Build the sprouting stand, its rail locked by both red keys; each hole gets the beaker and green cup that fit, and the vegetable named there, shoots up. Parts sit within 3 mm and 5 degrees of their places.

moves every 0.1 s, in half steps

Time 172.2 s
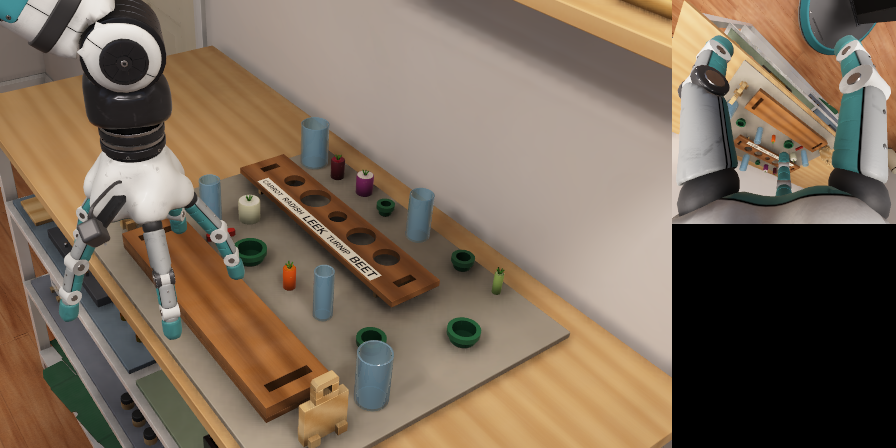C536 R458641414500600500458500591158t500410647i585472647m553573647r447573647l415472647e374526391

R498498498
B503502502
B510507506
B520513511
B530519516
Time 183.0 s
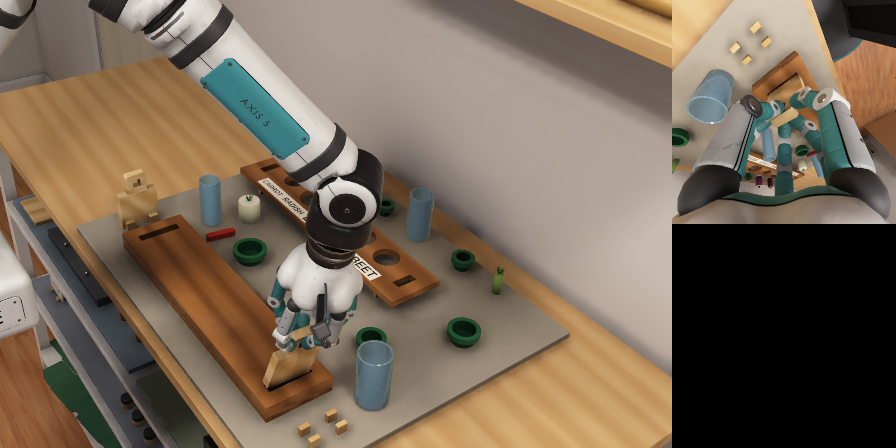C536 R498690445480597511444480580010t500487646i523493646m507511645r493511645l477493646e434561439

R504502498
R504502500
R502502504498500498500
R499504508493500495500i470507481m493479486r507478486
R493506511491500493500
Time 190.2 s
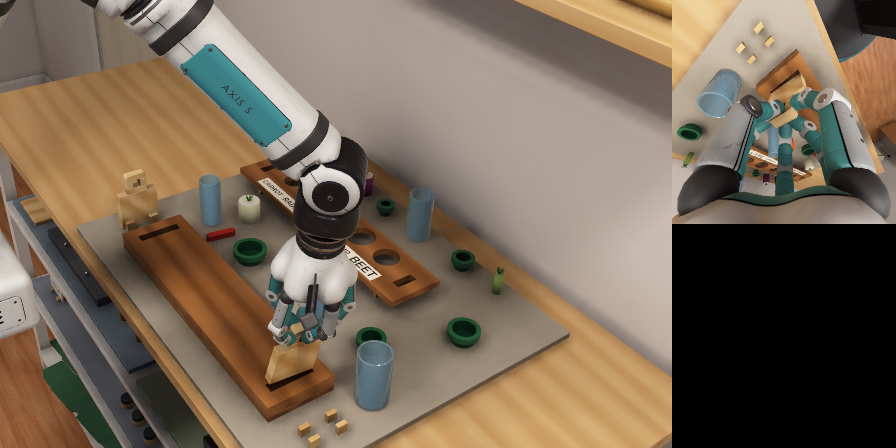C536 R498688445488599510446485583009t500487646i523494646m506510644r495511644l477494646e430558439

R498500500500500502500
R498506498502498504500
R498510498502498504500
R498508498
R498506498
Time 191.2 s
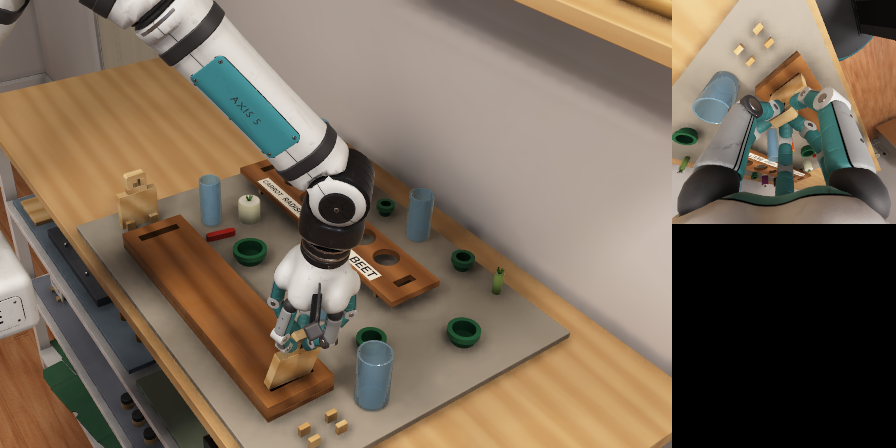C536 R498691445485598511446483582009t500487646i523493646m506510644r495511644l477494646e433560438

R504502500
R502502502498498498500
R499502506496498496500
R495502511493500493500
R491502511491500491500
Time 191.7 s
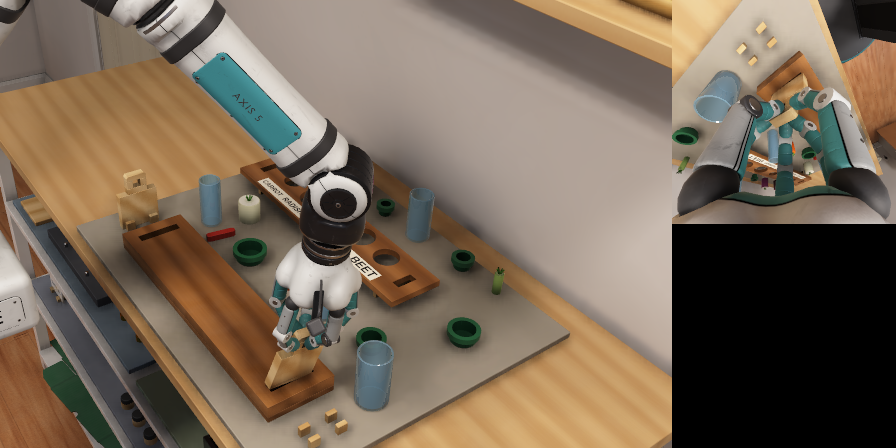C536 R499691446487599508445486583009t500487646i523494645m506511644r495511644l477494646e432560440

R489504509491498491500
R489506507493498491500
R488508505493500489500
R488510505495500488500
R487510505497500490500
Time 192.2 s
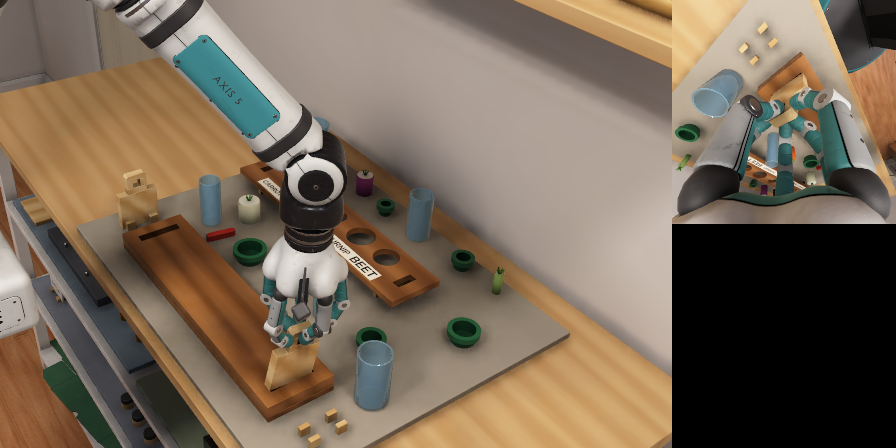C536 R497691448495600501444497583009t500487646i522494645m506510644r495511644l477494646e428557442

R486512503497500490500
R486514501497498490500
R486516501497500492500
R484518500497500492500i473508484l529507482
R484522500497500492500
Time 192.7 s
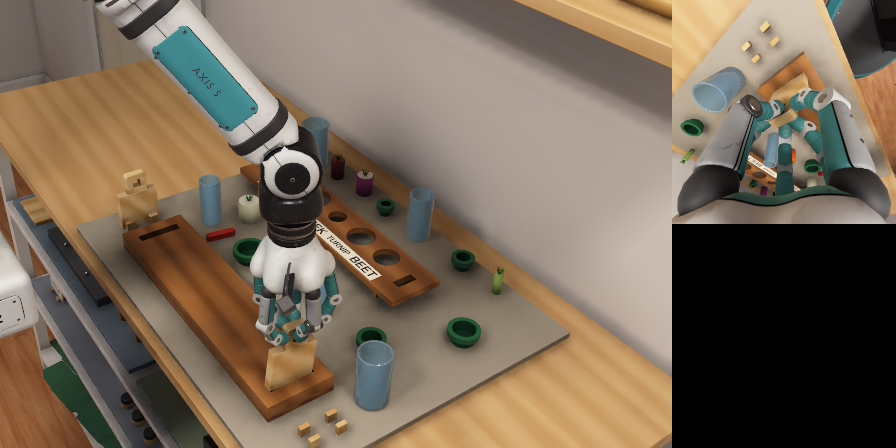C536 R495691449504600498443504582009t500487646i522494645m505511644r494511644l476494646e423554443

R502500498500500504500
R506498495
hold
hold
hold
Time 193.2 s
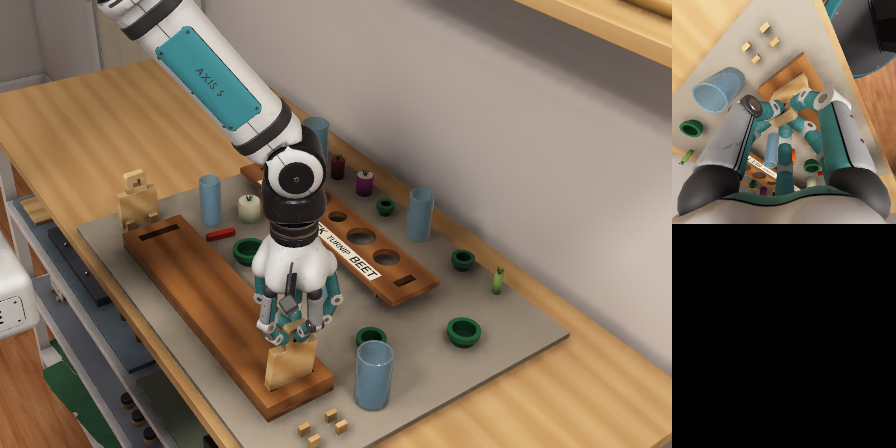C536 R495691449502600498443503582009t500487646i522495645m506511644r495511644l477494646e424555443

hold
R500492496
R502486496502500500500
R505484491508502503500i472507482
R509484487515502508500
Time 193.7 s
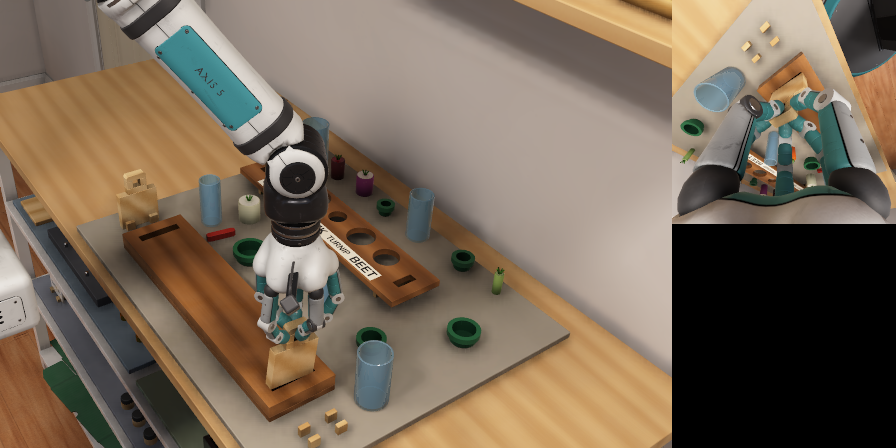C536 R496690448501600501444500583009t500487646i523495645m506511644r495511644l477494646e424555442

R508488485517502512500
R508494485518502514500
R507498487513502511500
R505498491507500505500
R500498496504500502500
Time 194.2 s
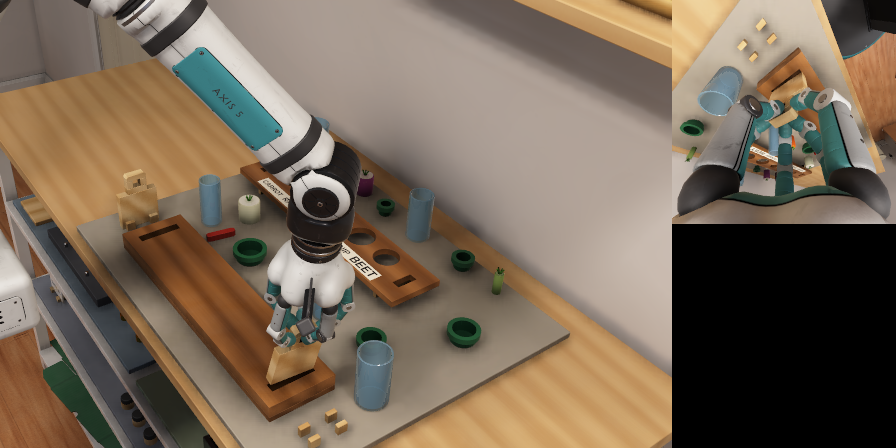C536 R498688445491599513446484582009t500487646i522495645m506511644r495511644l477494646e429557438

hold
hold
hold
R498498498498500502500
R498502498498498504500
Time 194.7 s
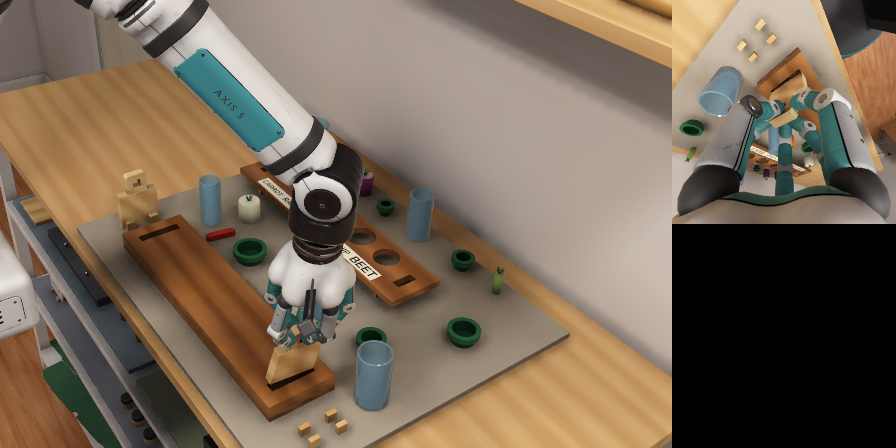C536 R498688445490599514446483582009t500487646i522495645m506511644r495511644l477494646e429558438

R498508500499496506500
R496510500
R498508500500500502500
R498504498
hold
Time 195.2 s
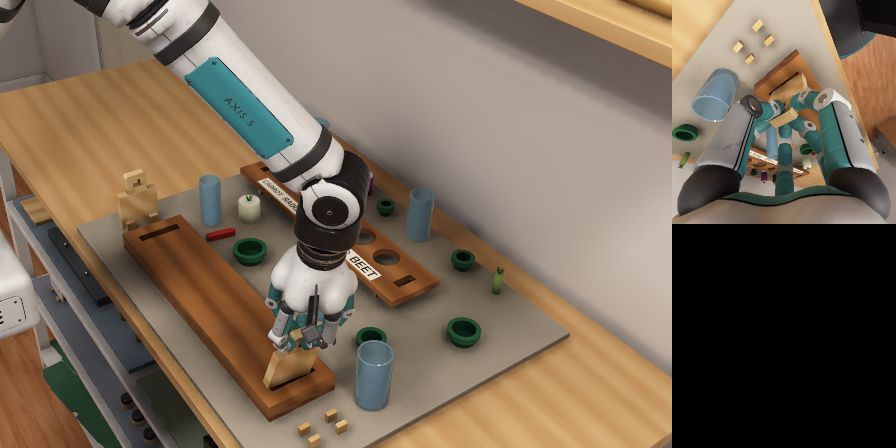C536 R498690445487598513445481582009t500487646i522495645m506511644r495511644l477494646e432559438

R502500498i471507482l528508483
R504500498
R504500498
R502500498
R500502502496500498500
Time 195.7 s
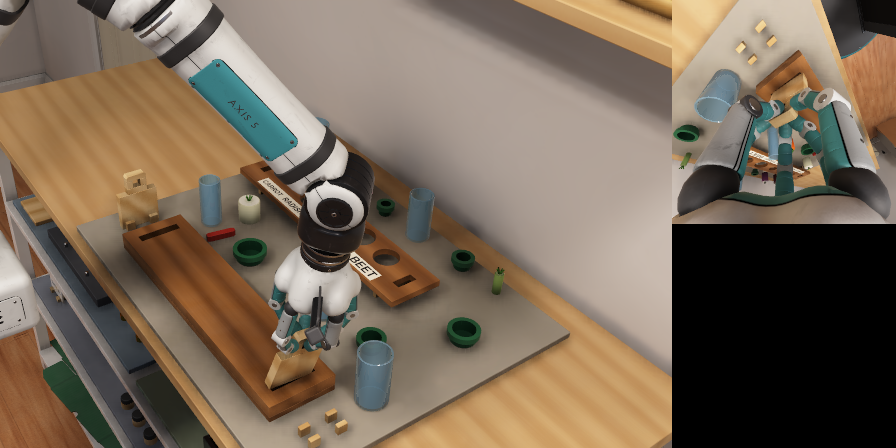C536 R499691445486598513445482582009t500487646i522494645m506511644r495511644l477494646e433560438

R499502506493498495500
R495502509491498493500
R491502509491500491500
R489504509491500491500
R489506507493498491500
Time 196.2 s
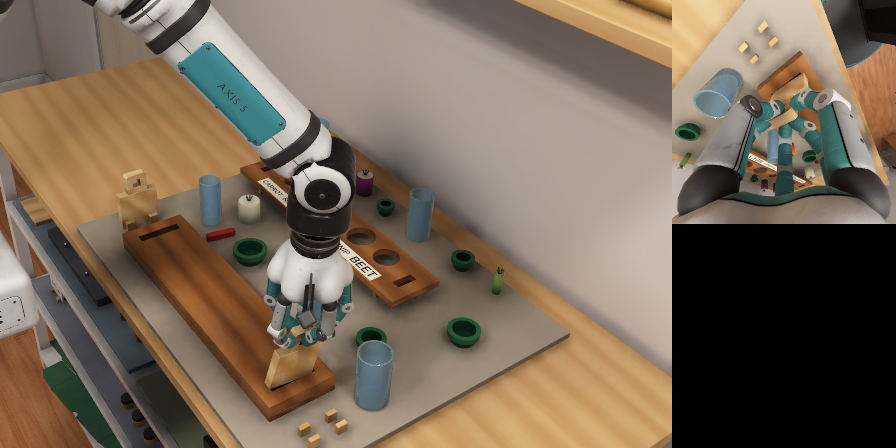C536 R498691447493600505444492582009t500487646i522494645m506511644r495511644l476494646e429558440

R488508505495498488500
R487510505495498488500
R487510505495500490500
R486512503497500490500
R486512501497500490500
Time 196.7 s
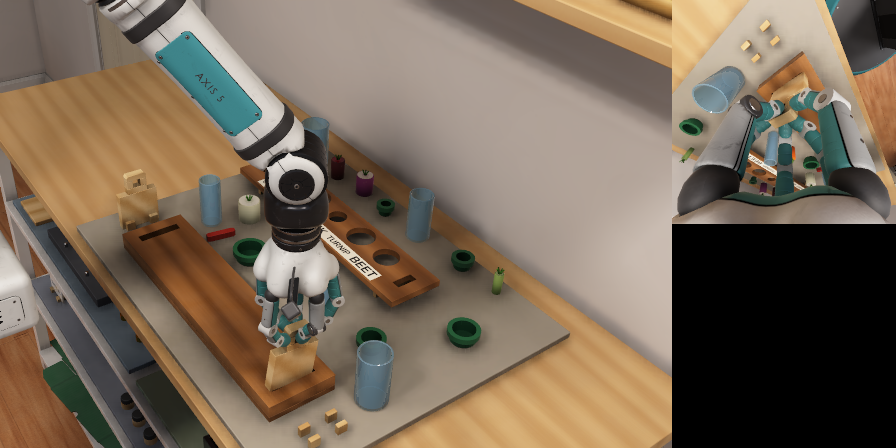C536 R495691448502600501443500582009t500487646i522495645m505511644r494511644l476494646e425555442

R486516500497500492500
R484518500497500492500
R500500498500500500500i473507484l530507482
hold
hold
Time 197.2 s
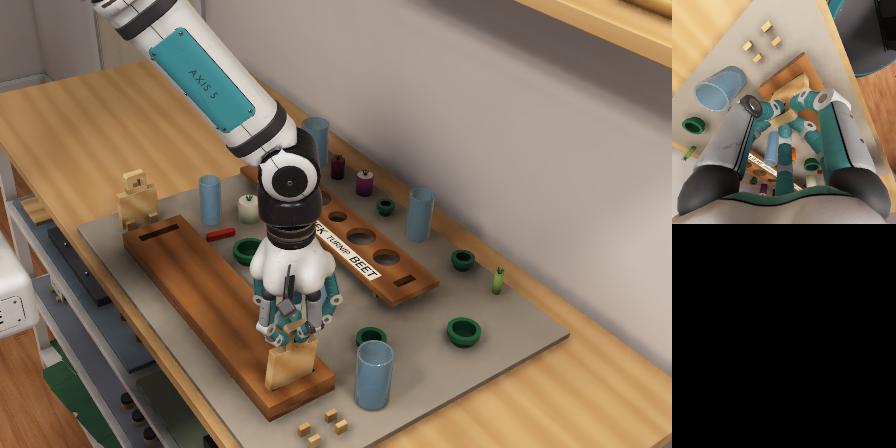C536 R495691448504600500443502582009t500487646i522495645m505511644r494511644l476494647e423554442

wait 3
R498500498
R500494498
R500486496502500500500
R503484492508500503500i472507483r513479482l529508482
R509484487513502509500
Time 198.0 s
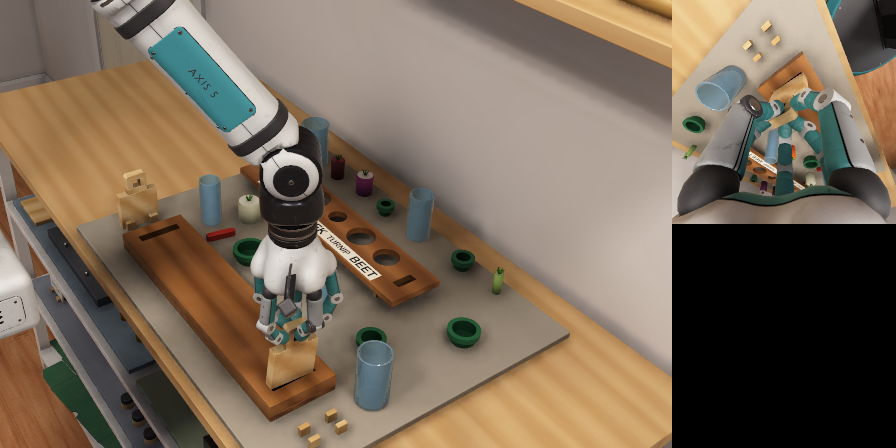C536 R496689448503600503443499582009t500487646i522495645m505511644r494511644l477494646e423554441

R508490485515504512500
R509496487515502512500
R505498489511500511500
R503496492507500507500
hold
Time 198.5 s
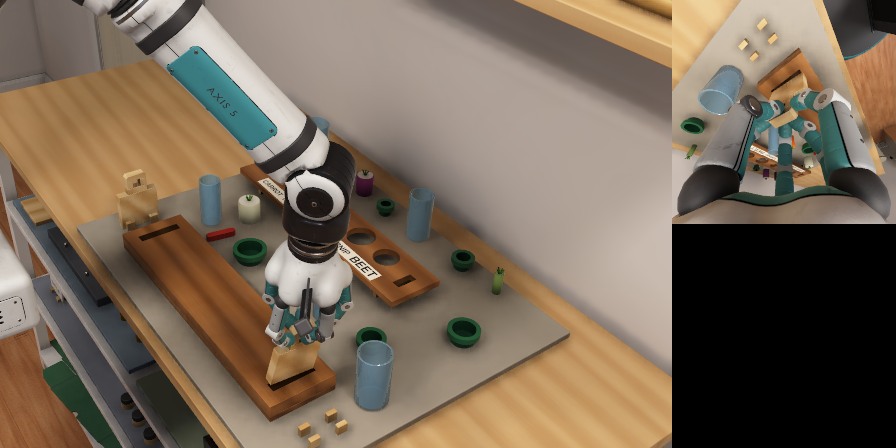C536 R498688445492599514445484582009t500487646i522495645m505511644r494511644l477494646e428557438

R498498498
hold
hold
R498502498500500502500
R498506498501500506500i471507482r513479483l528508482
R500508500501498506500
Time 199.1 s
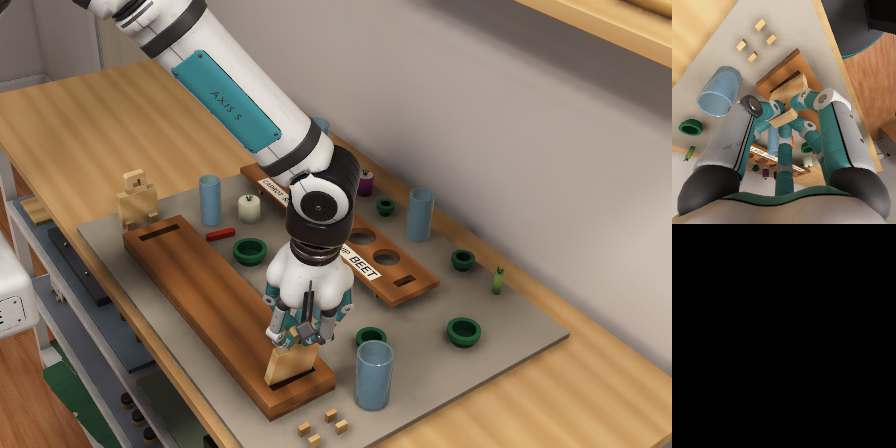C536 R498689445490598514445483582009t500487646i522495645m505511644r494511644l477494646e429558438

R500508500500498504500
R498508500
hold
R500500498
R502500498
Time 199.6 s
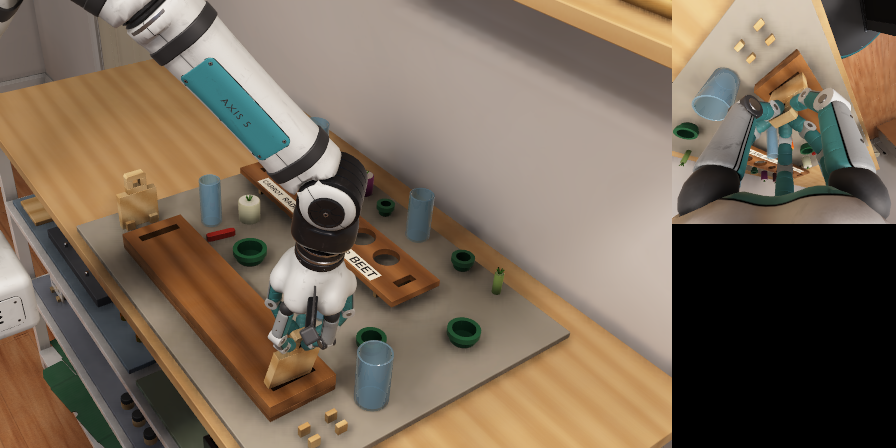C536 R498691445488598514445481581009t500487646i522495645m505511644r495511644l477494646e431559438

R504500496
R504500498
R504500500
R500502504496500496500
R497502506493500493500
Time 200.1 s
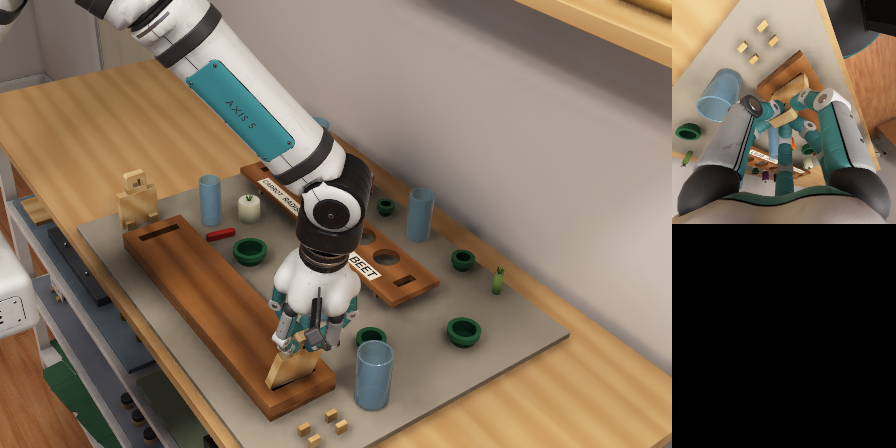C536 R499691445488598513445483582009t500487646i522495645m505511644r495511644l477494646e432559438

R493502509491500493500
R491504511491498491500
R491506509491498491500
R489506507493500491500
R487508505495500488500
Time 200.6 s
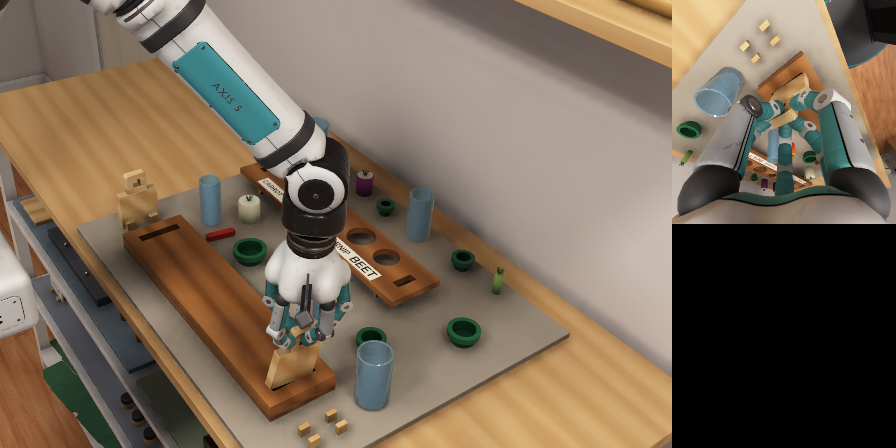C536 R497691447495600506443493582009t500487646i522495645m505511644r495511644l476494646e428557441

R487510505495498488500
R486512503495498490500
R486512503497500490500
R486514501499500490500
R484518500497500492500t501520487i471506482l528508483
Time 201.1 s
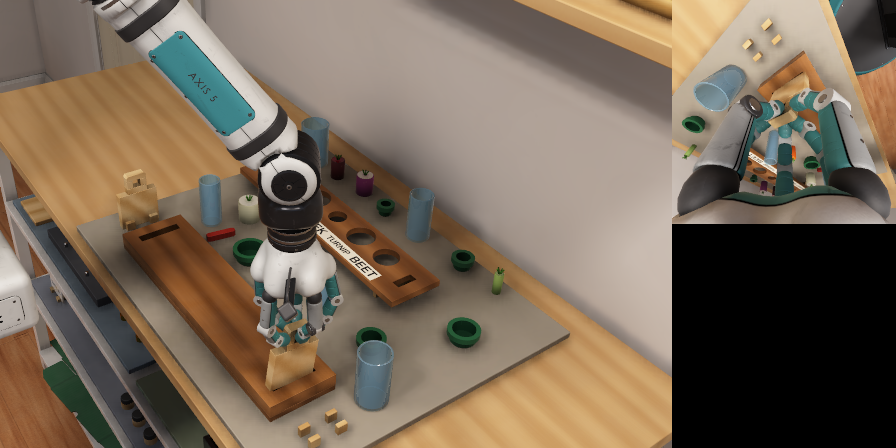C536 R495691448505600502443501582009t500487646i522495645m505511644r494511644l476494646e423554442

R484520500497500492500i473507484r514479482l530507482
R502500498502500502500
R504498496503500506500
R504502496
hold
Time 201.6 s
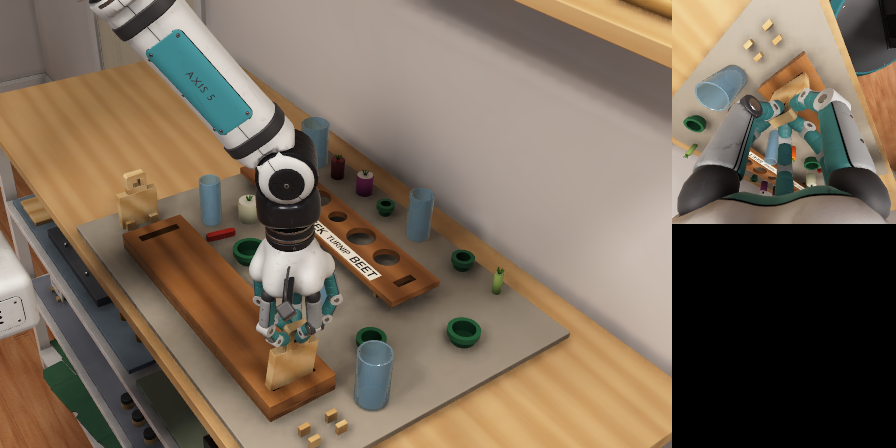C536 R495691448505600502443502582009t500487646i522495645m505511644r494511644l476494647e423554442

hold
hold
R500494498
R502486496502500500500
R505484491506500503500
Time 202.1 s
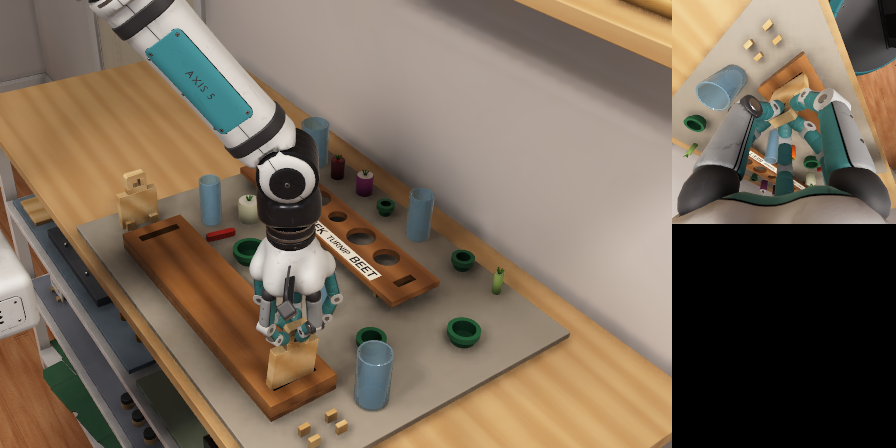C536 R496690448504600503443500582009t500487646i522495645m505511644r494511644l476494647e422554442

R507486489513502509500i472507483r513479483l529508482
R507492487515502512500
R508494485516502514500
R507496489511500511500
R503498492507500505500
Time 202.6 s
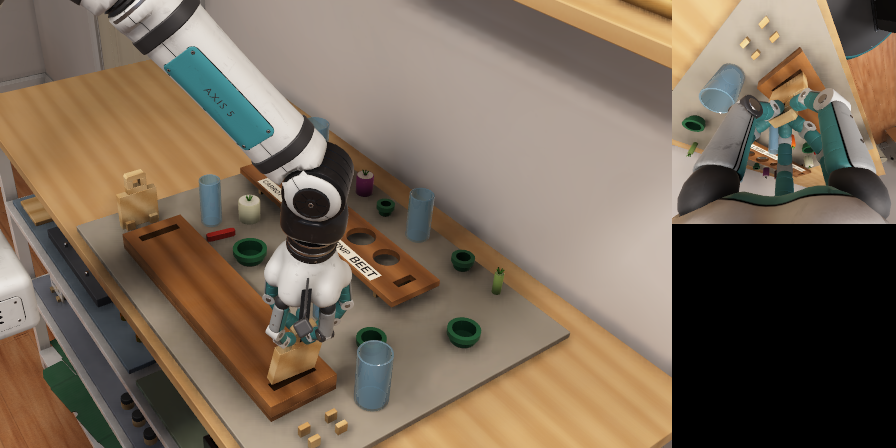C536 R498688445494599515444484582009t500487646i522495645m505511644r494511644l476494647e427556438

R500498496
hold
hold
R500498500500498504500
R504500502499496508500
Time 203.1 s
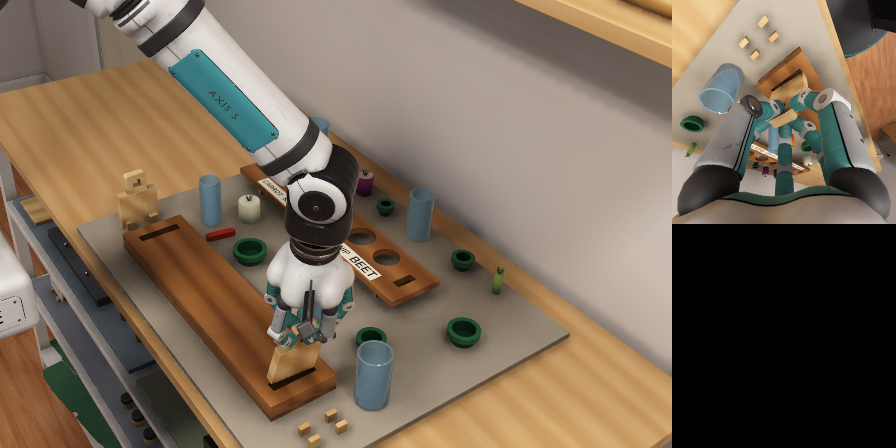C536 R498688445491598515444482581009t500487646i522495645m505511644r494511644l476494647e428557437

R506502503497496510500
R506502503
R502502502498500502500i471506482l528508482
R498504500
R498506498
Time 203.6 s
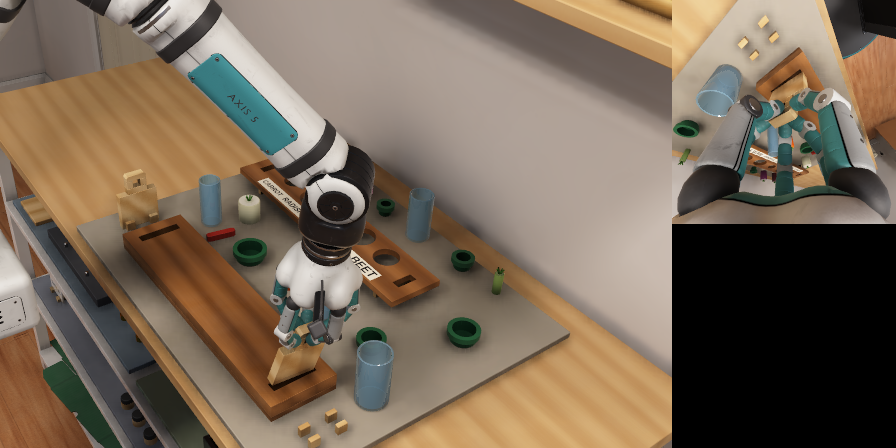C536 R499690446487598513444482581009t500487646i522494645m505511644r494511644l476494646e432559438

hold
R500500498
R502500496
R500500498498500498500
R494498503493498495500
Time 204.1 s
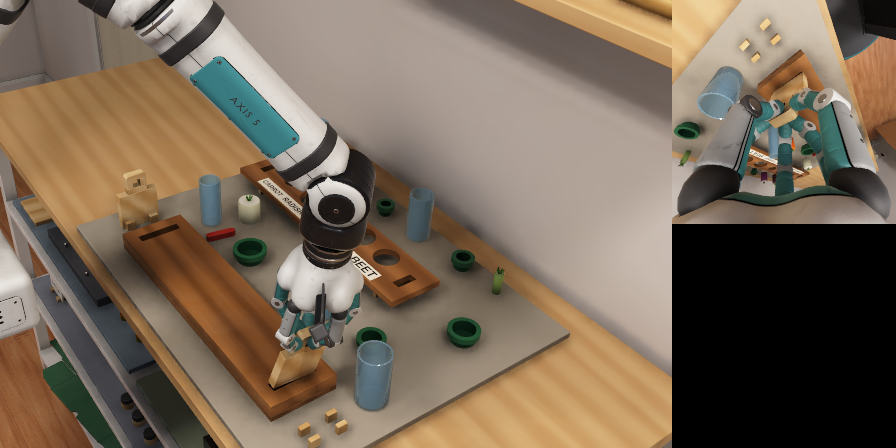C536 R500690446488599512443483581009t500487646i522494645m505510644r494511644l476494646e432560438

R491498509491498493500
R491498511489498493500
R493498509489498493500
R491500509489498491500
R491500509491500491500
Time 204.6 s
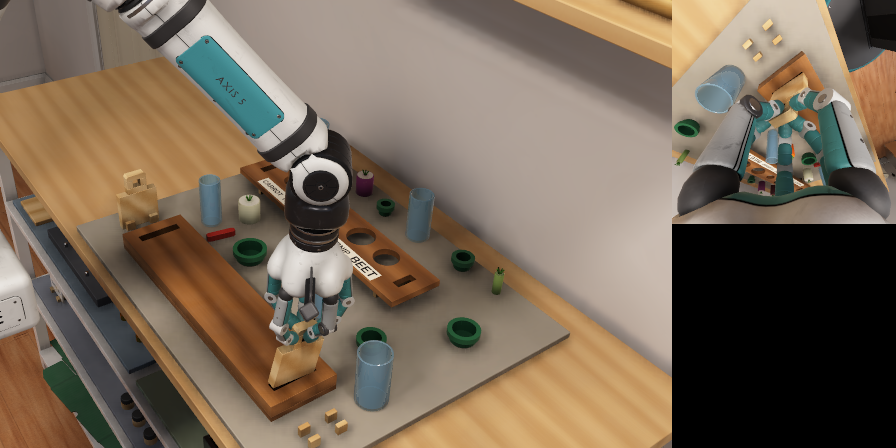C536 R498690448495600502441495581009t500487646i522494645m505510644r494511644l476494646e428557441

R491502509491500493500t501521486i471508481m486479482l528507483
R493502509491498495500
R491504509491498495500
R493504507493500495500
Rt501520487i471507482
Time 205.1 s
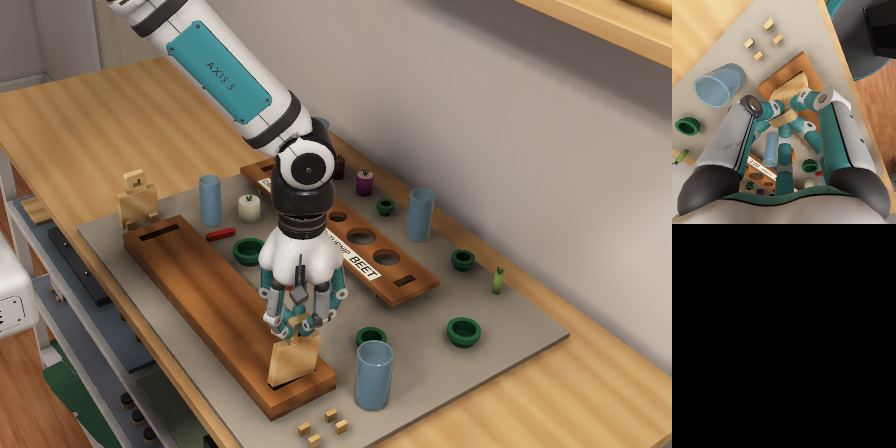C536 R497690450500600495441504580009t500487646i522495645m505511644r494511644l476494647e425556444

hold
hold
R498504498500500500500
R498504500498500498500t501521486
R498506502498500496500t501521486
R500508502502500496500t501521486
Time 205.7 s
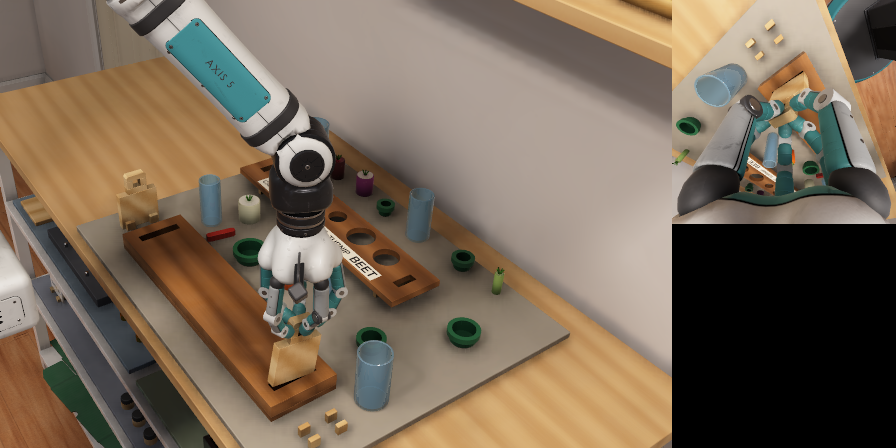C536 R497690451501600494441506580009t500487646i522495645m505511644r494511644l476494647e425555445

Rt501520487
R498508496502500498500t501520487
R498508496502500496500t501520487
Rt501520487r513480484
R498508498502500500500t501521487
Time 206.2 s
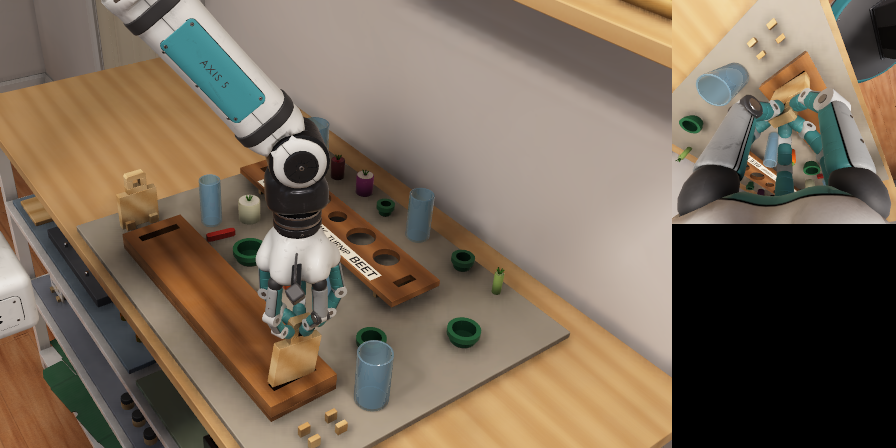C536 R497690451504600495441506580009t500487646i522495645m505511644r494511644l476494647e424555444

Rt501521487
Rt501520487i471507482
R498506498t501521487
R498500498t501521487
R498496498t501521487l528508483
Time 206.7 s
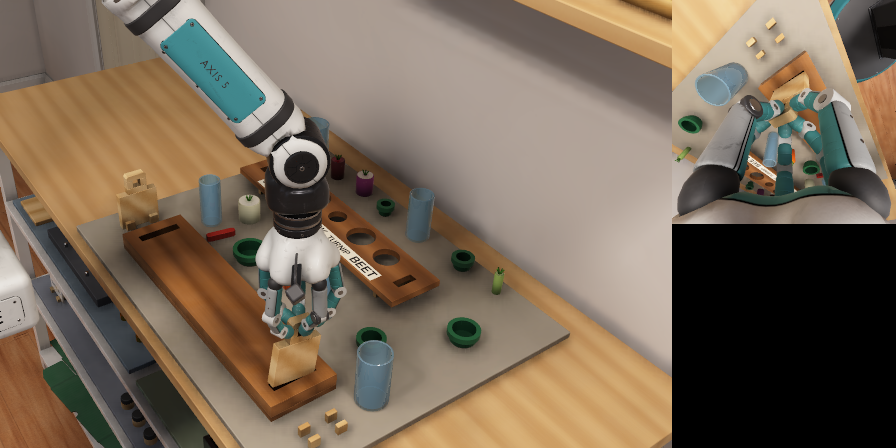C536 R496690451503600495441506580009t500487646i522495645m505511644r494511645l476494647e424555444

R500490498t501520486i471506481
R502486496504500500500t501520486
R505486491511502505500t502520487
R506488485515502510500t502520487
R508496479519502512500t502520487
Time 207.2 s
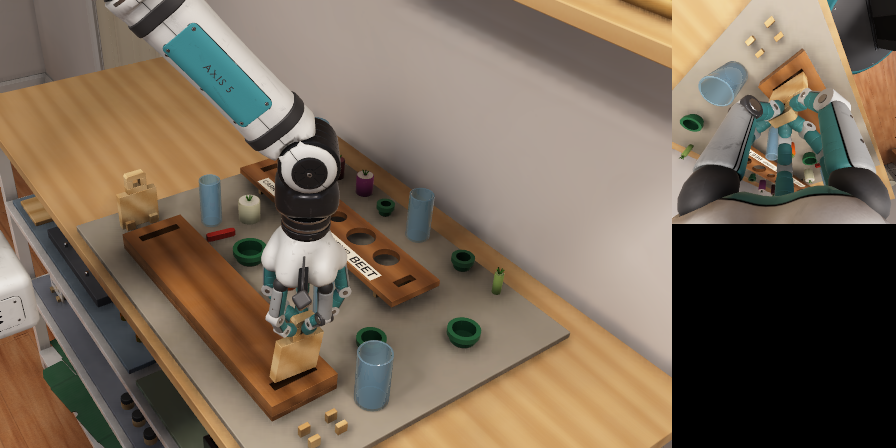C536 R498688449497600503441496581009t500487646i522495645m505511644r494511645l476494647e425555442

R508500479521502510500t502520487
R504500483517502508500t502520487
R503500490511502505500t502520487l528507483
R499500494t502520487
R498498498502500500500t502520487
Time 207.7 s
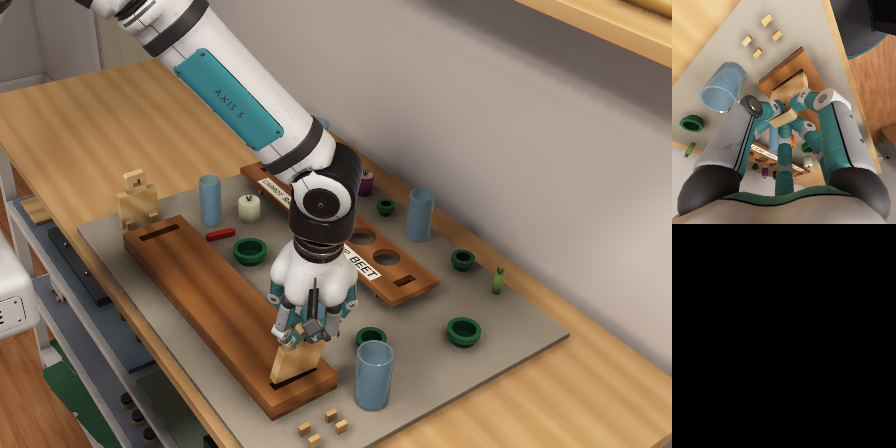C536 R499688446492599514443484581009t500487646i522495645m505511644r494511645l476494647e429557438

Rt502520487r513480483
Rt502520487
Rt502520487
Rt502520487
R498500498t502520487
R498504500t502520487
R498508500500498500500t502520487
R498508500t502520487
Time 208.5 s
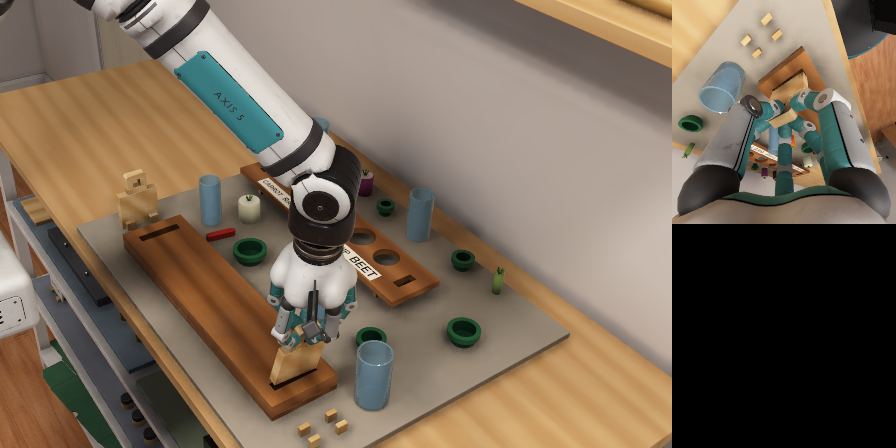C536 R499690446492599515443484580009t500487646i522495645m505511644r494511645l476494647e430558438

R498506498t502520487
R498504498t502520487
Rt502520487i470506481
R500500498t502520487
R500500496t502520487
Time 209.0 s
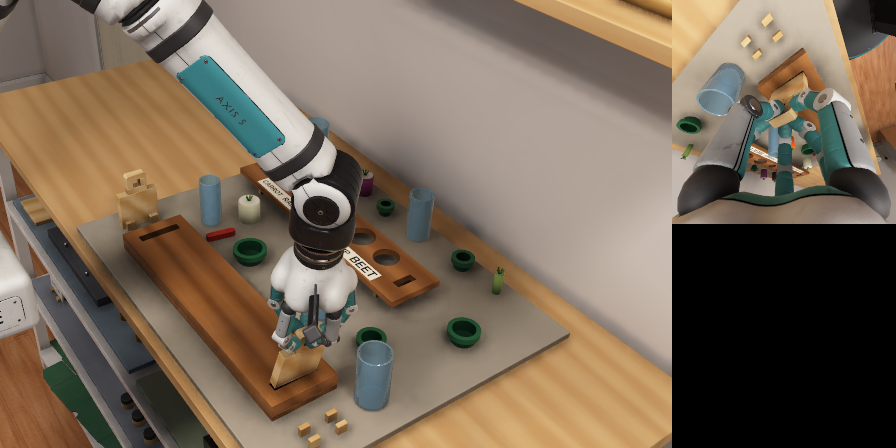C536 R499691446492599515442484580009t500487646i522495645m505511644r494511644l476494647e430558438

R498502500496500498500t502520487
R494502505491500495500t502520487r513480484
R491500509489498491500t502520487
R489502509489498491500t502520487
R491504509491500491500t502520487
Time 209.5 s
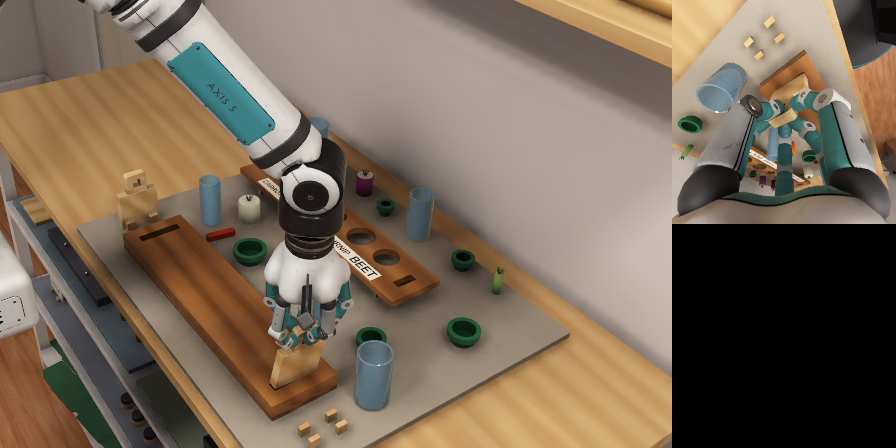C536 R498691448498600507441493581009t500487646i522495645m505511644r494511644l476494647e428557440

R491506509493500491500t502520487
R489508507493500493500t502520487l528508484
R489510507493500493500t502520487
R488510505495500490500t502520487
R486512503495498490500t502520487
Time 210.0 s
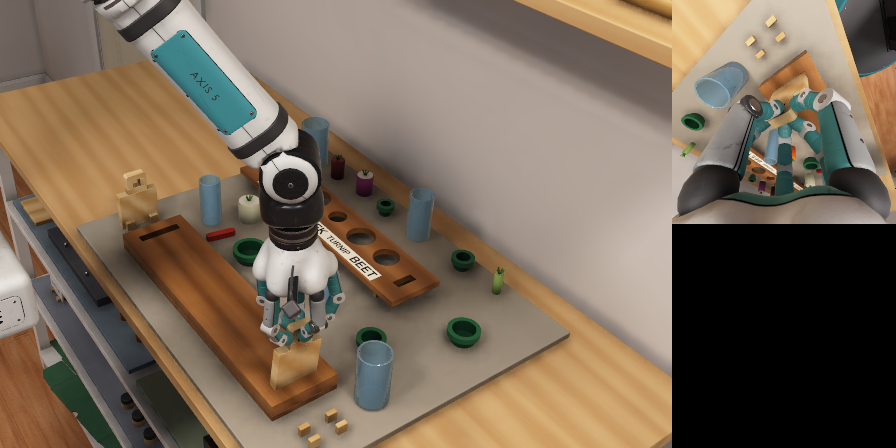C536 R496692449506600501441503581009t500487646i522495645m505511644r494511644l476494647e424555442

R488514503497498492500t502520487
R490516499499500494500t502520487
R491518495502502496500t502520487
R491520495504500496500t502520487
R494520497t502520487
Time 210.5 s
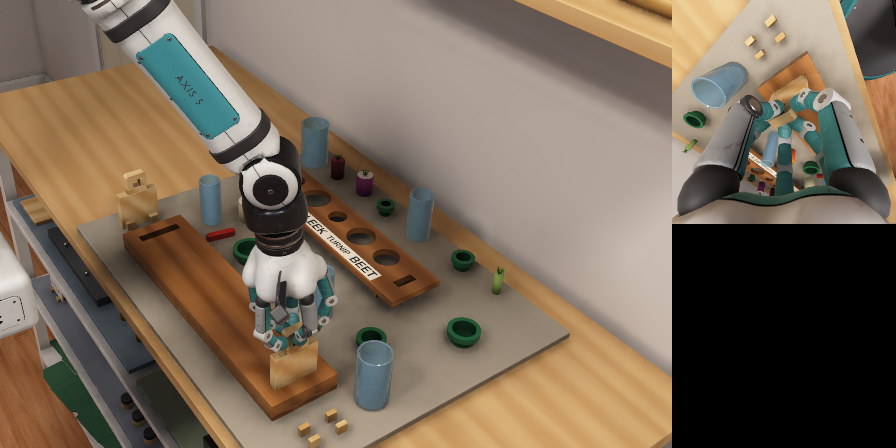C536 R494694449512599502441506580009t500487646i521495645m505511644r494510644l476494647e422554442

R496518496t502520487
R498516498t502520486i470507480
Rt502520486
Rt502520486
Rt502520487
Rt502525482i465509473m483474474r517475477l535510476
R496512498500502500500t502529478i460510467m480470468r520471470l540511470
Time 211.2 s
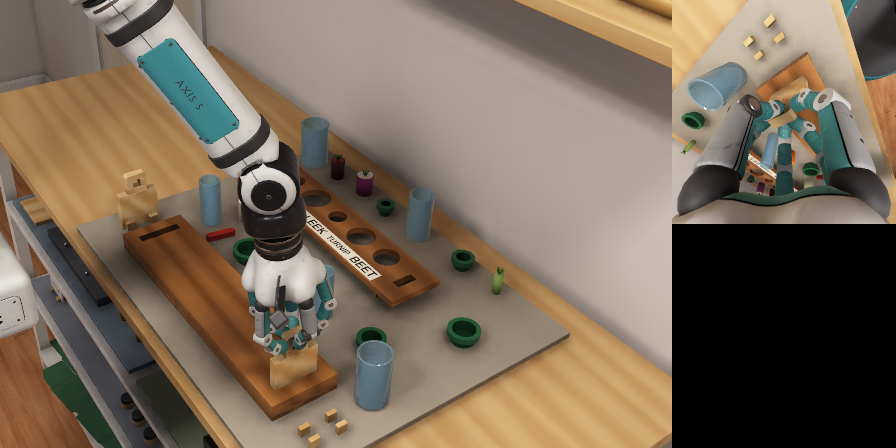C536 R494695449512599502441506580008t500487646i521495644m504510644r494510644l476494647e423554442

R496514498t502530478m480470467
R498516498500502500500t502530478i460510467
R498516498t502530478
Rt500530477i462511471m481470469r521470468l541510467
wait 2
R498510498t500527480i465510475m483473473r519472472l538510472
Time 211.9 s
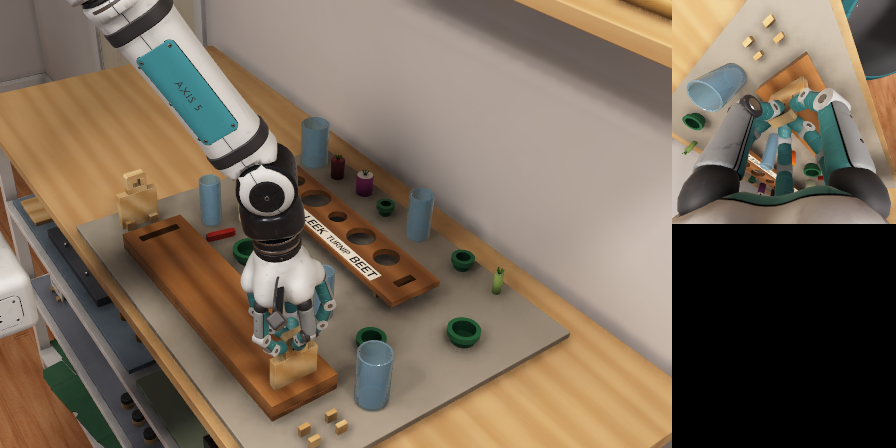C536 R494696449513599502441506581008t500487646i521495644m504510643r494510644l476495646e423554442

R498504498t500513492i482505491m491486490r510486489l519505490
Rt500499500i499500500m500499500r500499500l501500500
Ri500499500m500501500r500501500l499500500
Ri500500499r500501500
R498504498t500500499i500500499m500500499l500500499
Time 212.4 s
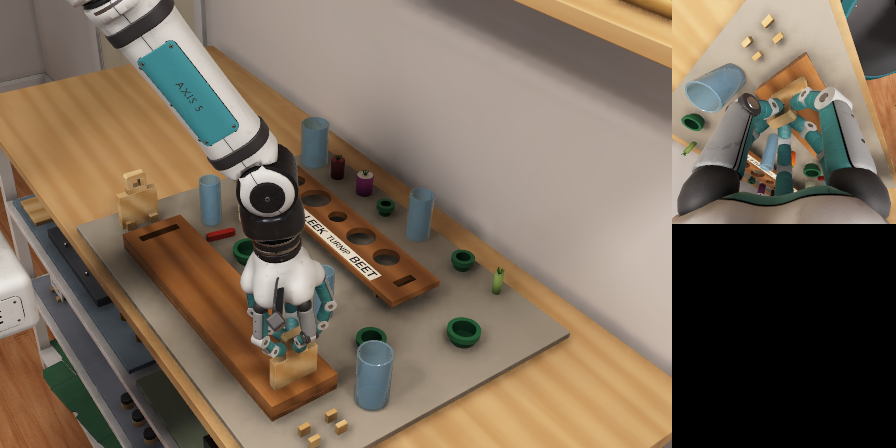C536 R494696449512599502442506581013t500484647i523494645m506512644r492512645l473494647e423554442

Rt500499499i501500499m500501499r500501499l500499499
Rt500494499i506498500m504505500r497505500l496498499
Rt500486500i512495502m508509502r493509501l492495500
Rt500484500i514494502m511512502r491512501l489494499
Rt500486501i513494502m511513502r490513502l489495500
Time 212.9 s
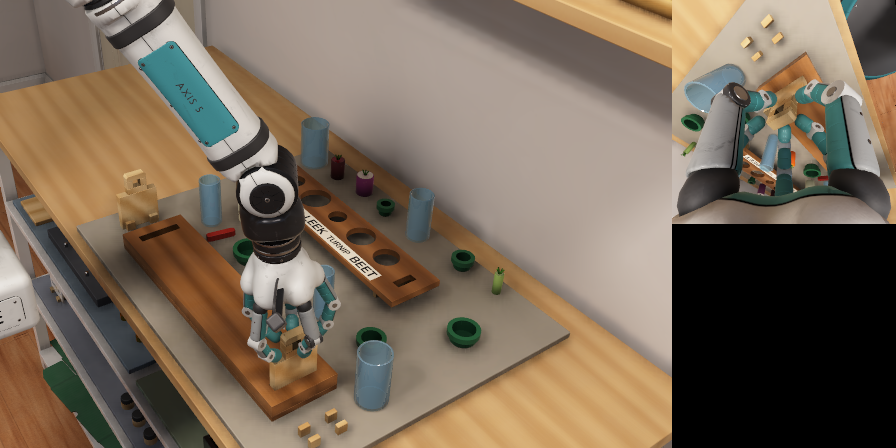C536 R494696449512599502442506581038t500470646i534490646m514521646r486521646l465490646e423554442

Rt500489501i512495501m510512501r490512501l490496500
R496492500t500492501i509496501m508510501r492510501l492497501
R494478505i505498500r495506500l496498500
R480470524t500497500l499499500
R456476557i499500500l501500500
